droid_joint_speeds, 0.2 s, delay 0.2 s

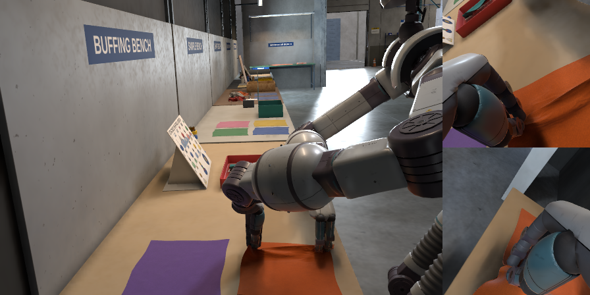R joints 75 5 -89 109 56 -62 -2, 341 332 43, 0 1 -100, -22 98 1, 0, tips 23 51 152, 30 70 154, 6 72 154. L joints 57 78 -58 110 107 -51 -63, 527 369 44, 1 0 -100, -21 98 0, 0, tips 21 -54 151, 29 -67 154, 6 -66 153. Torso joints 490. Base. Camera 272 1367 586, 31 -92 -24, -95 -31 -5

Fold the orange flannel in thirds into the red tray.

[0.06, -0.06, 0.07, 0.03, 0.05, -0.09, 0.06, 1.00, 0.000, 0.000, 0.000, 0.000, 0.000, 0.000, 0.000, 0.000, 0.000, 0.03, 0.09, 0.06, 0.05, 0.08, -0.07, 0.01, 1.00, 0.000, 0.000, 0.000, 0.000, 0.000, 0.000, 0.000, 0.000, 0.000, 0.000, 0.000, 0.000, 0.00]
